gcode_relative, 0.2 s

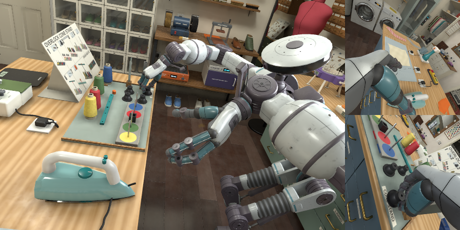R 723 -305 918, 23 -19 -96, 75 66 5, 11, tips 20 41 151, 34 80 154, 8 64 151. L 603 433 1163, 89 -13 -43, -4 -97 22, 119, tips 21 14 152, 30 -130 154, 6 -130 154. Base. Camera 672 955 1523, -8 -86 -51, -98 -1 18

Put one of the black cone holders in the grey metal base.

T1 G91 G1 X0.0 Y0.0 Z0.0 A0.0 B0.0 C0.0 S0.0
T1 M100 (thumb) 0.2 -0.2 1.0
